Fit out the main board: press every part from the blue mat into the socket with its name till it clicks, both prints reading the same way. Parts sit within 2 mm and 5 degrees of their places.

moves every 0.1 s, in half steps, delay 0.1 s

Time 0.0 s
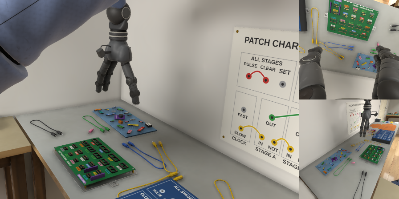C517 R475569486500600500428500570152t500408677i515590678m485590678e519453389

R496498500
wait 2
Re504500502
R498498500e506498504
Re508496506
R498500500e508496506
Re508496506
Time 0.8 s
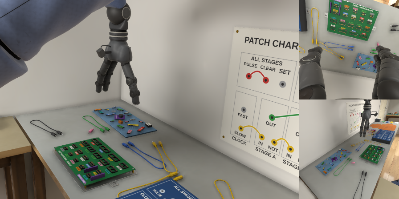C517 R475569486500600500428500570152t500408677i515590678m485590678e520452390

Re508494508
R496498500e510492508
Re510490510
Re510490510
Re512488510
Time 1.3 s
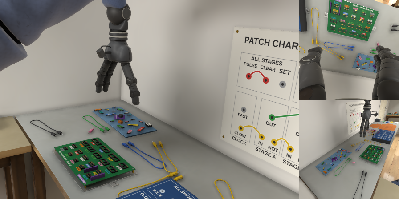C517 R475569486500600500428500570152t500408677i515590678m485590678e521449392

Re512488512
Re512488512
Re512488512
Re512486512
Re512486514
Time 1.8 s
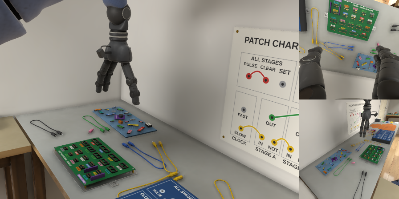C517 R475569486500600500428500570152t500408677i515590678m485590678e524445395

Re512486514
Re510486514
R496500500e510488514
Re510488514
Re510486512
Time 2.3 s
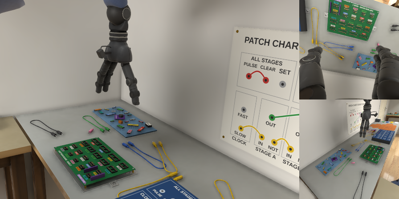C517 R475569486500600500428500570152t500408677i515590678m485590678e526440399

Re510488512
Re510490512
Re510488512
Re508488512
Re508488512
